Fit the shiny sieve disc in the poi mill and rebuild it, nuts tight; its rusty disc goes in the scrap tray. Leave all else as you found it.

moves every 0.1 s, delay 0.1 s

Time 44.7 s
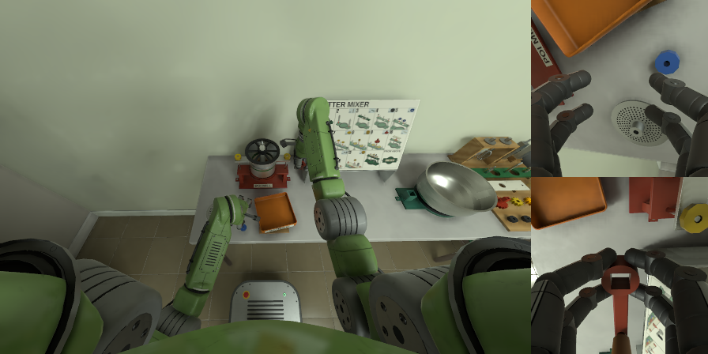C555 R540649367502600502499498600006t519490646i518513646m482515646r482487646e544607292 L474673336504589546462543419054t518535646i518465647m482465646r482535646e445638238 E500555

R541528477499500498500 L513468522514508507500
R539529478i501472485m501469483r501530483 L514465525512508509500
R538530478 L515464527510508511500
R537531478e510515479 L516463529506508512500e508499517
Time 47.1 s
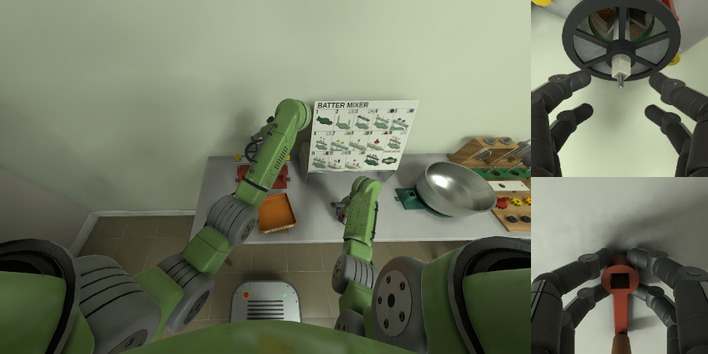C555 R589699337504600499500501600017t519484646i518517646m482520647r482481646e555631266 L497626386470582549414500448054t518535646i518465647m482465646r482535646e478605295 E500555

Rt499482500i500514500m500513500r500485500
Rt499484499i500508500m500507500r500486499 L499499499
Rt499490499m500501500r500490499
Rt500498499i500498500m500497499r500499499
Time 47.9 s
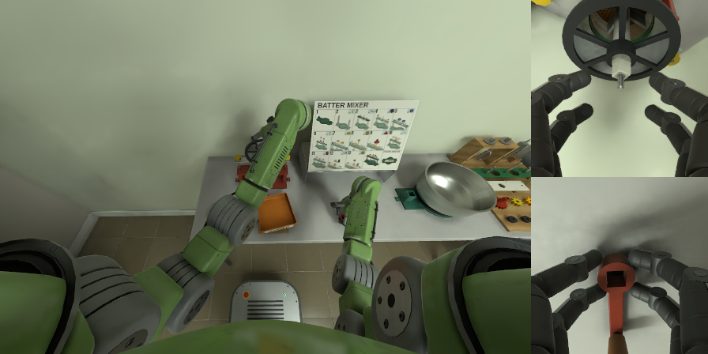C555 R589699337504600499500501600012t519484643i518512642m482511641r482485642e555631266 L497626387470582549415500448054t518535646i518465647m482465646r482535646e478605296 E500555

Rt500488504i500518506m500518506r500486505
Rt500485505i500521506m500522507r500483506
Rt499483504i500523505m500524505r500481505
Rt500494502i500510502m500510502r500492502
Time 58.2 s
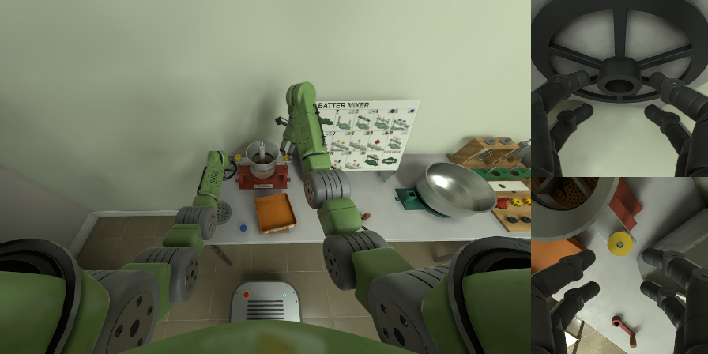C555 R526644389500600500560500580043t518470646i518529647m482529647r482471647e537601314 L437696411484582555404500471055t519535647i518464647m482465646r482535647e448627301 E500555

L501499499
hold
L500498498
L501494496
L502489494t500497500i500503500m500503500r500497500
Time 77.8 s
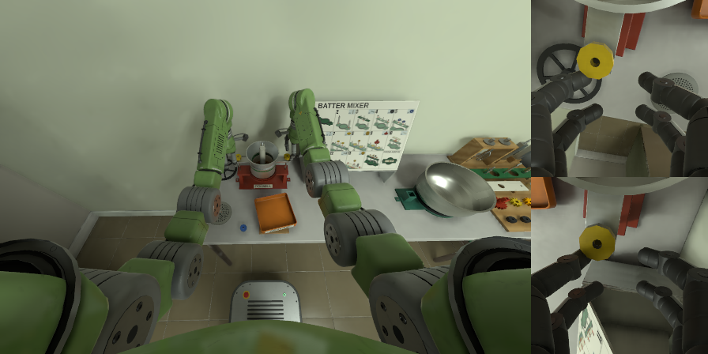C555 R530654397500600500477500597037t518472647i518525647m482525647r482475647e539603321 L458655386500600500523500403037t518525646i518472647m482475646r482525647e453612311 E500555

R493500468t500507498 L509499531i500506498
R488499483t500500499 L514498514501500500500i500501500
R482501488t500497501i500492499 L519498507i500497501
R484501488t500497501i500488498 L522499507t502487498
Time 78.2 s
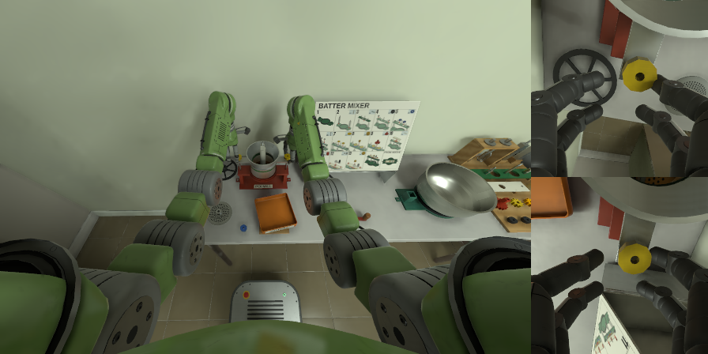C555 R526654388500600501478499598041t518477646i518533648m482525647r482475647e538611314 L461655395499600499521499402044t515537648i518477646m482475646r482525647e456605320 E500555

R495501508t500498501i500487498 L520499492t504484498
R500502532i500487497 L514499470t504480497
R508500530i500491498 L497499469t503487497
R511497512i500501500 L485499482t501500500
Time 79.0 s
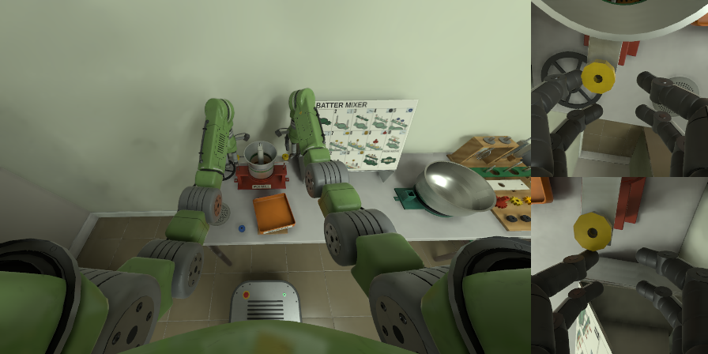C555 R529655396499600500477500597032t518477646i518524646m482525646r482475647e537604319 L457655385500600500521500402040t519524646i518468647m482475646r482525647e451613310 E500555

R488498465t500499500 L503498527i500514497
R487499482 L514497513i500501500
R486502489t500497501i500492499 L520498508i500496501
R487502490i500488498 L523498509t502490498i500495502
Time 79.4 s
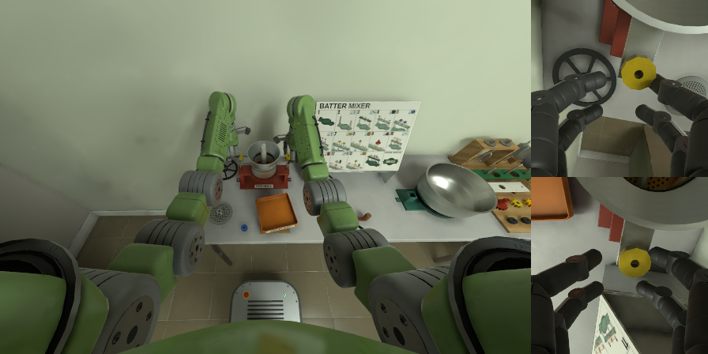C555 R526654388500600501478499597040t518476646i518531647m482525647r482475647e539611314 L462655395499600499522500402041t515536648i518478645m482475646r482525647e456606320 E500555

R495501509i500490498 L520498492t504486497
R499502531i500488498 L515499469t507481496
R509500530i500494499 L498501469t504486497i500499500
R512497513i500501501 L487499482t501499500
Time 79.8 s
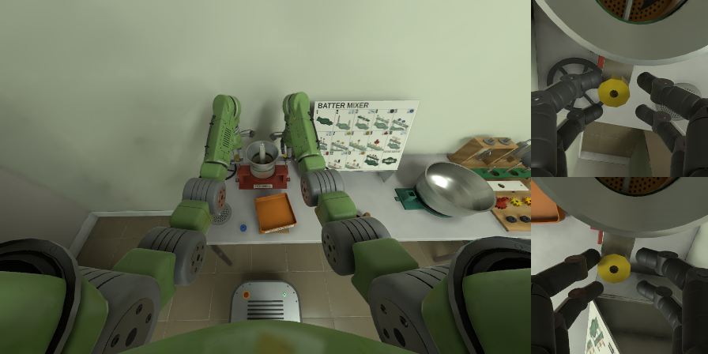C555 R525655396499600498478502597040t519465648i518521646m482525647r482475647e535604320 L463654385500600501521501402036t520519645i518467648m482475646r482525647e455613311 E500555

R515497507t499509498i500503501 L481500488t499504502i500506499
R515497507t499513498i500504501 L477501488t499506502i500512498
R506497490t499513497i500502500 L479501506t499504501i500517497
R494498464t500504499 L488501528i500522496
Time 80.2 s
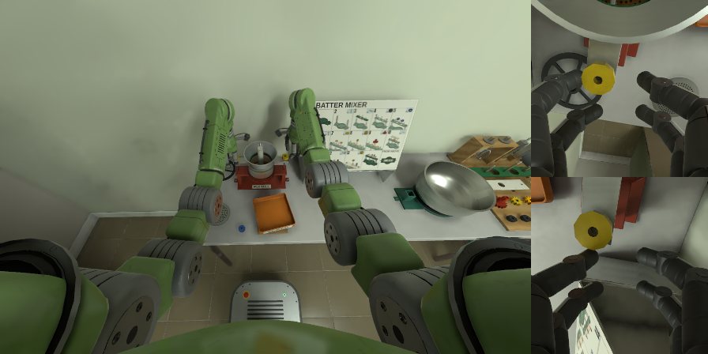C555 R529655394499600500477500597031t518478646i518525647m482525647r482475647e538604320 L458655387500600500522500402036t519525647i518473647m482475646r482525647e452613310 E500555

R487498465t500499500 L502498527i500515497
R487498482t500497501 L513497512i500501500
R486501489t500497501i500492499 L519498508t501492499i500496501
R487502490i500487498 L522498509t502489498
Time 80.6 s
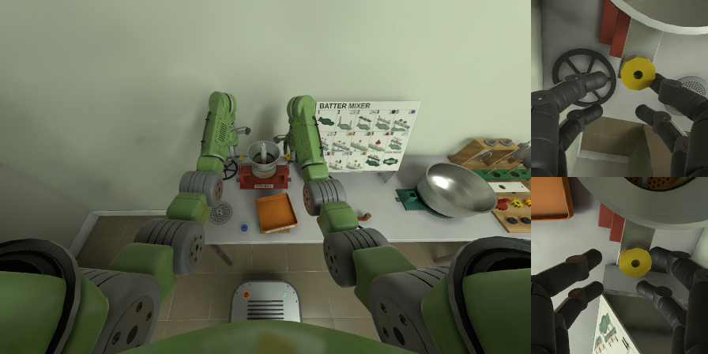C555 R526654388501600501478499598040t518475647i518532648m482526647r482475647e539612314 L462655395500600499521499402044t515538648i518477646m482475646r482525647e456606320 E500555

R495501509i500489498 L520498492t503485497i500496501
R500502531i500487498 L508499470t502482496
R506500522i500491498 L494501475t501492498
R507497497i500499500 L487500497t500501501
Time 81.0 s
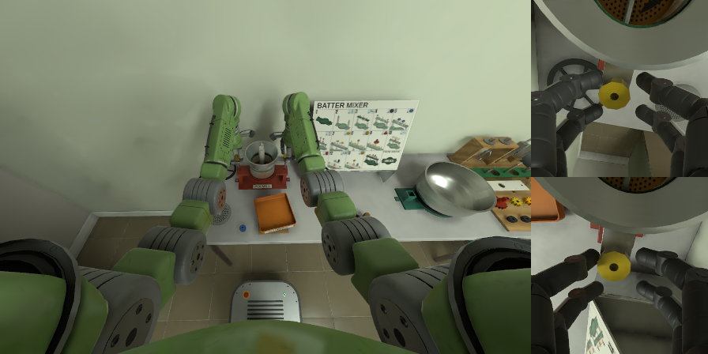C555 R524655394499600499477501597035t519470648i518521646m482525646r482475647e535606319 L463654387500600501522501402030t519520645i518474647m482475646r482525647e455613312 E500555

R506498490t500506499i500504501 L488499505t500504502i500501500
R502499494t500503499 L494499502t500504501
R501500497 L499500499
hold
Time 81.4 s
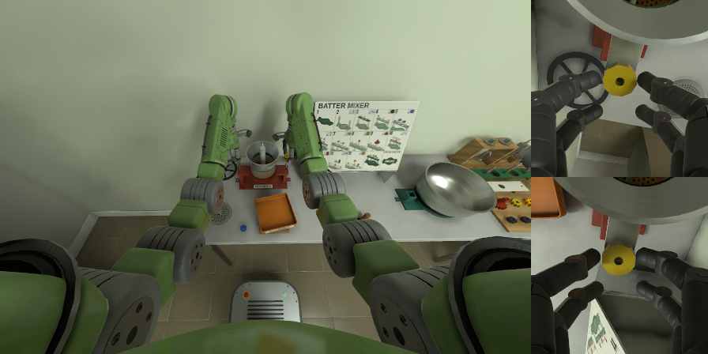C555 R527655393500600500477500597033t519476646i518524647m482525646r482475647e538608317 L462655390500600500523500403034t519524646i518475647m482475646r482525647e455611315 E500555

Rt500499500 Lt500501500
Rt500504500i500495500m500496500r500505500 Lt500496500i500505500m500504500r500496500
Rt500510500m500490500r500506500 Lt500490500i500510500m500509500r500490500
Ri500495500m500490500 Lt500497500i500505499m500504499r500495499
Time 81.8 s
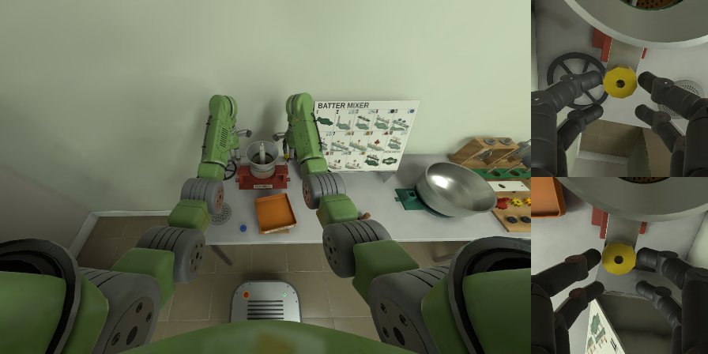C555 R527655393500600500477500597026t519480647i518522647m482520647r482479647e537608317 L462655389500600500523500403026t519521647i518479647m482480646r482520647e455611314 E500555

Rt500499500i500499500m500495500r500506500 Lt500492497i500513495m500513496r500487496
Rm500496500r500506500 Lt500486494i500522490m500519492r500481491
Rt500508497i500489496m500493497r500509497 Lt500483493i500526488m500522490r500479490
Rt500516494i500479492m500483492r500517492 Lt500482493i500527489m500517493r500483493
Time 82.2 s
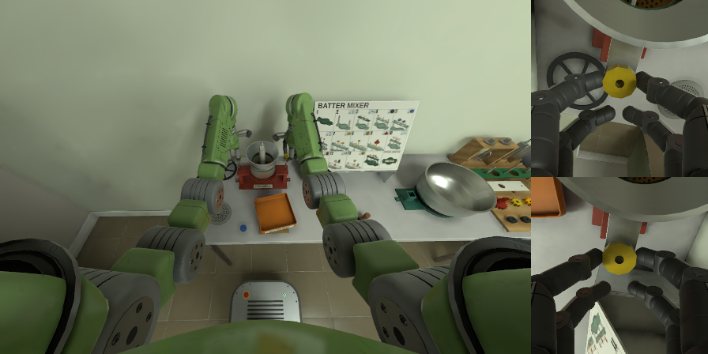C555 R527655393500600500477500597025t519479647i518520646m482512645r482487646e537608317 L462655389500600500523500403023t519520646i518480646m482494641r482506640e455611314 E500555

Rt500522492i500472488m500477488r500523488 Lr500489496
R500498498500498500500m500482491r500518491 L500498498500498500500m500511496
R500497499500494500500m500487494r500513494 L500497497500493500500i500527489m500511495
R499497500500490500500 L500497496500490500500
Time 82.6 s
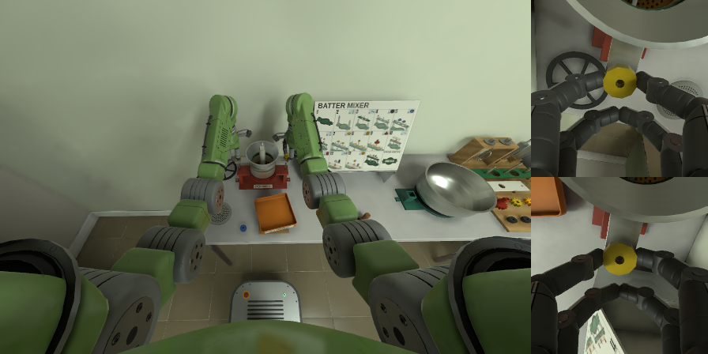C555 R527655393500600499473500596023t519481646i518520646m482505642r482494642e537608317 L462655389500600500527500404023t519520646i518480646m482494642r482506642e455611314 E500555

R499496500501488500500 L500496496501488500500
R499495500501487500500 L500496496501487500500
R499495500500487500500 L500495496500488500500
R499493500500489500500 L500496496500490500500
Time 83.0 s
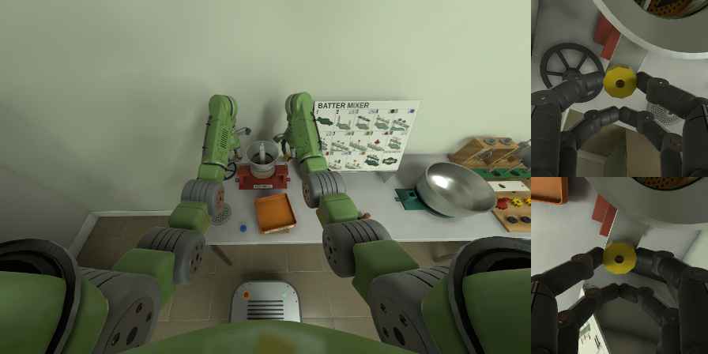C555 R526655393500600500456500590023t520481647i518520647m482505642r482494642e537607318 L462654388500600500544500410023t519520646i518481646m482494642r482506642e455612313 E500555

R499490499 L500493497500494500500
R500491498 L500491497
R500491498 L500490498
R501492499 L500492499
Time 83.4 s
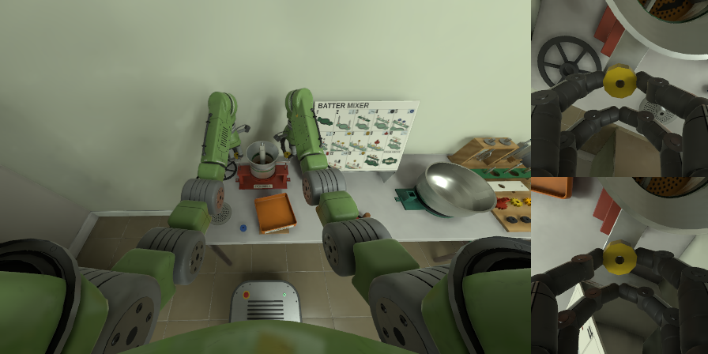C555 R526651394500600500452500588023t519481647i518520647m482505642r482494642e537605319 L462650388500600500549500413023t519520646i518481646m482494642r482506642e455611314 E500555

L500495499
R500498498
hold
hold
R504499493501501501500 L496500495501501499500
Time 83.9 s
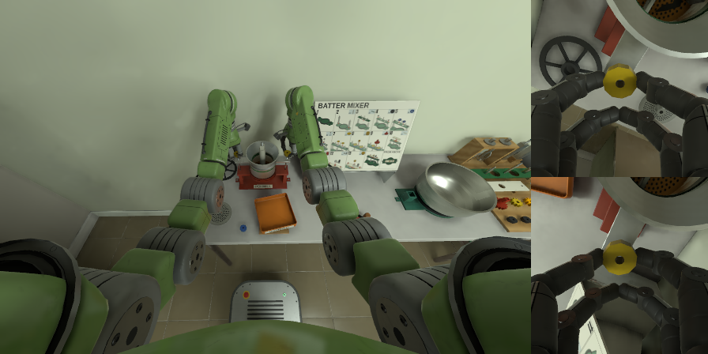C555 R526650394500600500452500588023t519481647i518520647m482505642r482494642e537604319 L462649388500600500549500413023t519520646i518481646m482494642r482506642e455610314 E500555

R508499488501502502500 L490501491501503499500
R514499479502504504500 L481504486502505499500
R519501471502507506500 L474509483503507499500
R520511464502509506500e516527468 L468517480503509499500
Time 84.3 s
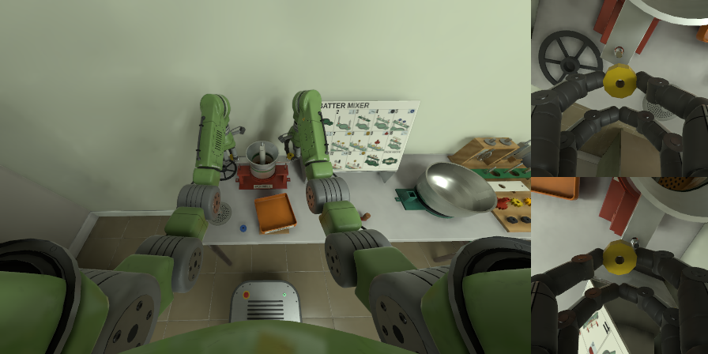C555 R533651384493600504459494591023t519481647i518520647m482505642r482494642e542612311 L453653383502600504541503409023t519520646i518481646m482494642r482506642e451616308 E500555

R519522461501510505500 L465525480503510499500
R515533464500511504500 L465531483503511500500
R512540469499511502500 L466536485502511500500
R510542474497511499500 L468538488500510501500
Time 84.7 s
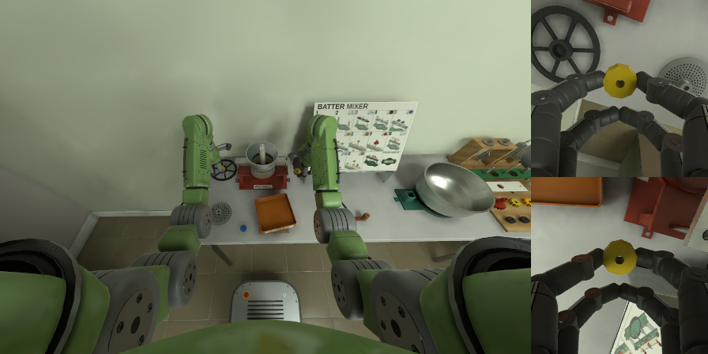C555 R539666370490599506475492597023t519481647i518520647m482505642r482494642e547628295 L437669376504600507525506403023t519520646i518481646m482494642r482506642e444627299 E500555

R509544476496511498500 L470539489499511502500
R509545477497510497500 L473540490498511502500
R509544478497510496500 L475540490498510502500
R507540482497510495500 L480537491498509503500
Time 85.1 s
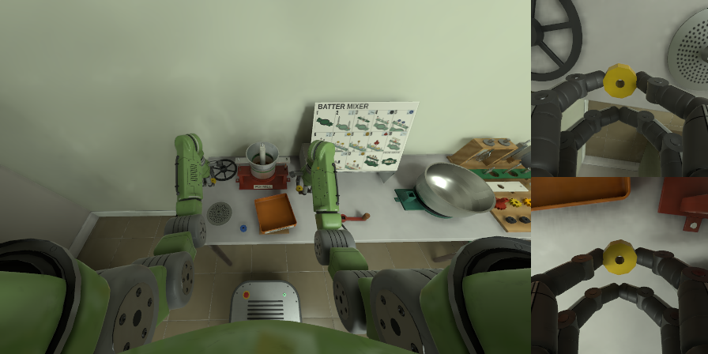C555 R543686361495600501491498600023t519481647i518520647m482505642r482494642e547637284 L426687372502600503509503400023t519520646i518481646m482494642r482506642e440632295 E500555

R505535487497508496500 L486533494498508502500
R503527492499505497500 L493526497498506501500
R502521497500503498500 L498520498499503501500
R501515499 L500514499500501501500
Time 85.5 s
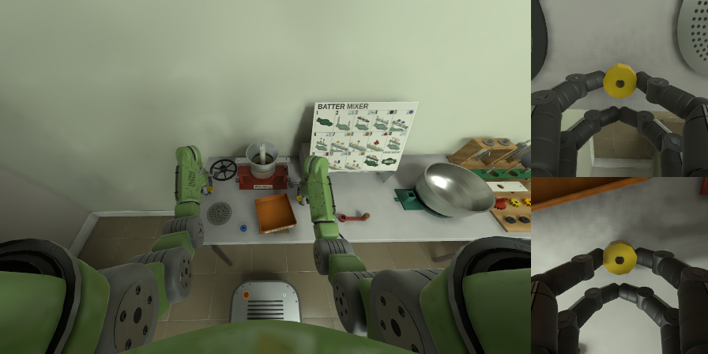C555 R544698358499600499498501600023t519481647i518520647m482505642r482494642e547640281 L423698371500600500502500400023t519520646i518481646m482494642r482506642e439633295 E500555

R500510499 L501510499
R500505498 L501505498
Rt500515494i501479492m500490495r500510495 Lt500486495i500520492m500508496r500492496
Rt500505498i500493498m500497498r500503498 Lt500495499i500507498m500503499r500497499
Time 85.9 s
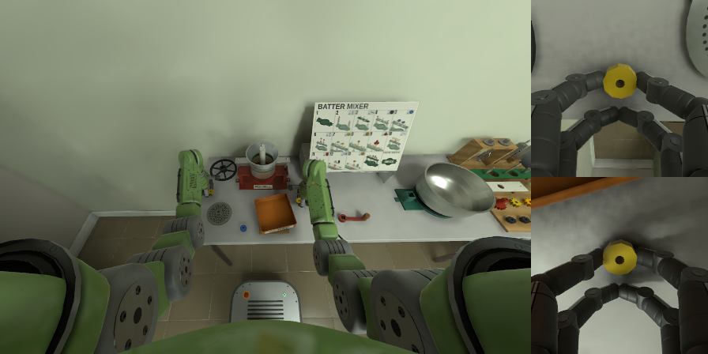C555 R544700358499600500498500600023t519481647i518520647m482505642r482494642e547641281 L423700371500600500502500400023t519520646i518480646m482494642r482506642e439633295 E500555

Rt500499500i500501500m500501500r500499500 Lt500501500i500499500m500499500r500501500
Rt500499500i500501500m500501500r500499500 Lt500501500m500499500r500501500
Rt500498500i500501500m500502500r500498500 Lt500502500i500498500m500498500r500502500
Rt500498500i500502500m500502500r500498500 Lt500502500i500498500m500498500r500502500
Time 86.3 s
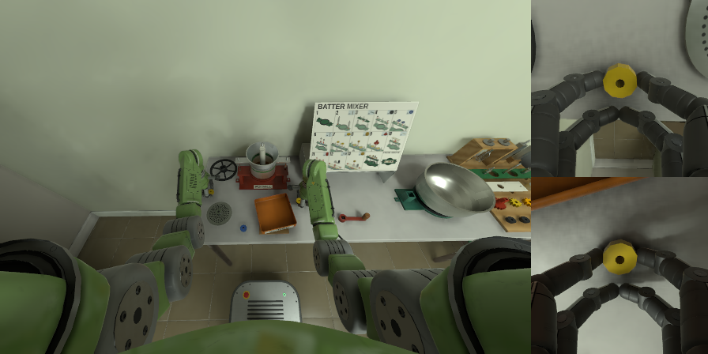C555 R544700358499600500498500600028t519479647i518523647m482507642r482492643e547641281 L423700371500600500502500400028t519522647i518478647m482492642r482507642e439633295 E500555

Rt500495500i500505500m500508501r500492501 L500499499t500506500i500495500m500492501r500508501
Rt500490500i500510500m500518503r500483503 Lt500509500i500492500m500483503r500517503
Rt500493500i500507500m500519504r500483503 Lt500506500i500494500m500482504r500518504
Ri500503500m500515503r500486503 Lm500486503r500514503
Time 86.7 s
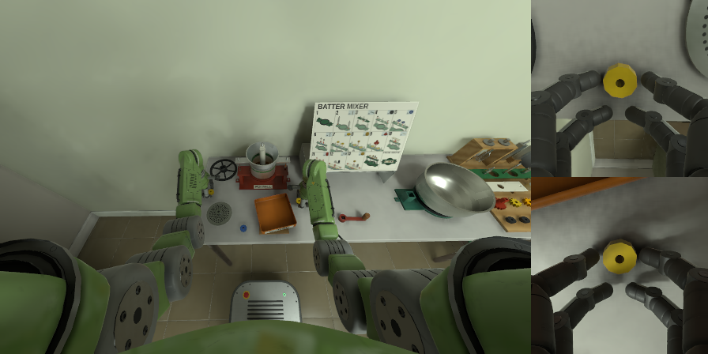C555 R544700358499600500498500600045t519470647i518530647m482523646r482476645e547641281 L423700371500600500502500400043t519530647i518471647m482477646r482523645e439633295 E500555

Lm500492502r500508502
Rm500504501r500496501 Lr500504501
Lm500498500
Rm500502500 Lr500502500
Rr500499500 Lm500499500
hold
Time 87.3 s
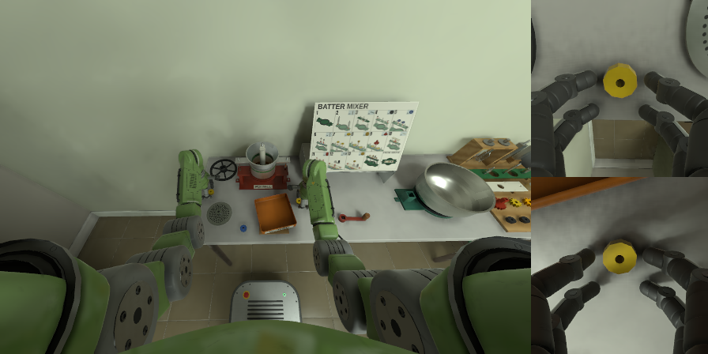C555 R544700358499600500498500600044t519470647i518530647m482530646r482471647e547641281 L423700371500600500502500400043t519530647i518471647m482471647r482530647e439633295 E500555

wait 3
R501500500
hold
hold
R500499499
hold
R500498499 L500498499
R500494499 L500494499
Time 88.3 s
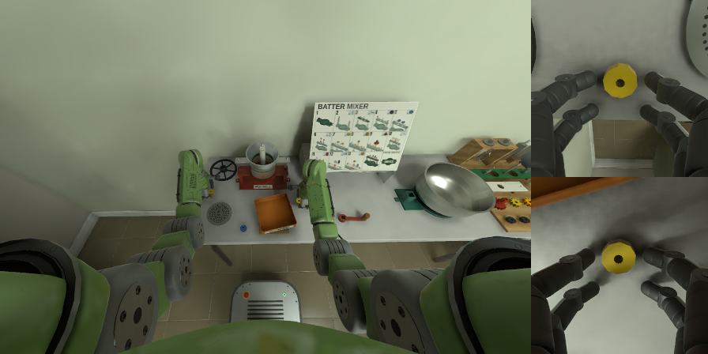C555 R544700358499600500498500600044t519470647i518530647m482530646r482471647e547641281 L423700371500600500502500400043t519530647i518471647m482471647r482530647e439633295 E500555

R500488498t500498500i500502500m500502500r500497500 L500489499
R499480497501497501500t500492500i500508500m500508500r500492500 L501487499
R497471495502494502500t500487500i500513500m500513500r500487500 L501487498
R492465488503490503500t500483500i500517500m500517500r500483500
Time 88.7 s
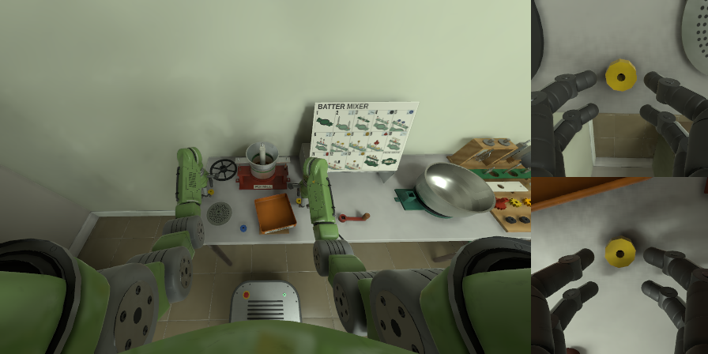C555 R544692357498600501494498600057t519463647i518536647m482536647r482464647e547640280 L423695371500600500502500400043t519530647i518471647m482471647r482530647e439633295 E500555

R485463481504486503500t500482500i500519500m500519500r500481500 L500497499
R480464476505484503500t500482499i500519499m500519500r500481499
R476466474506484503500t500482500i500519499m500519500r500481500
R473468473505483503500t500482500i500519500m500519500r500481500
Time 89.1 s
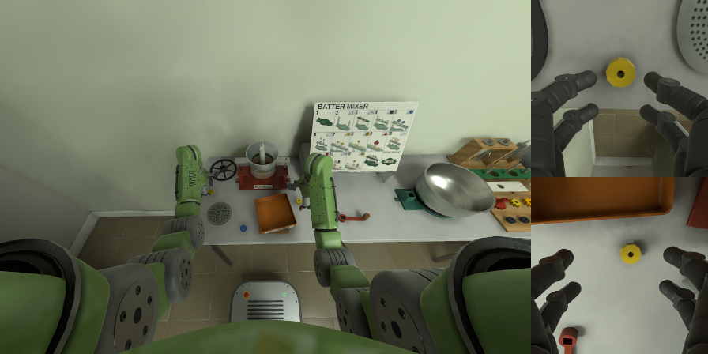C555 R537678350493599508475491596095t519444647i518555647m482555647r482445647e546640270 L423695371500600500502500400043t519530647i518471647m482471647r482530647e439632295 E500555

R471469472505483502500t500483499i500519498m500519498r500481498
R469470473505483502500t500483495i500518495m500518495r500482495
R467470475505483501500t500486492i500517491m500518491r500482491
R466470479505483500500t500483490i500516490m500516490r500484490
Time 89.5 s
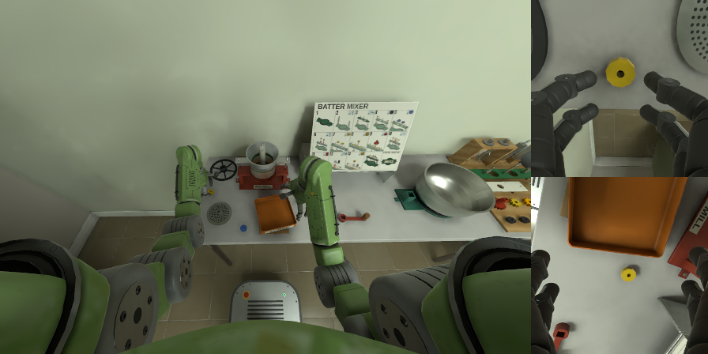C555 R524664339488598514452482586126t519422644i518578644m482578644r482422644e545638262 L423695371500600500502500400043t519530647i518471647m482471647r482530647e439632295 E500555

R464469483504483500500t500488492
R463468490503483500500
R463468499503483499500t500499498 L500499499
R466469512503483498500
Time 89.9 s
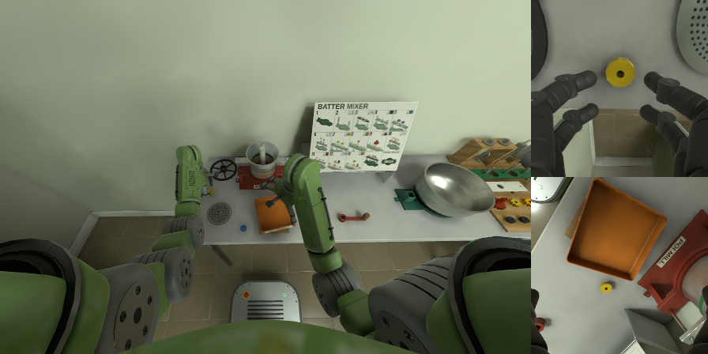C555 R508650333485597517431477569126t519408635i518591636m482591636r482409636e541630264 L423695371500600500502500400043t519530647i518471647m482471647r482530647e439632296 E500555

R471471525502484497500
R478476536501484496500
R484481543501483496500
R490486547500483496500
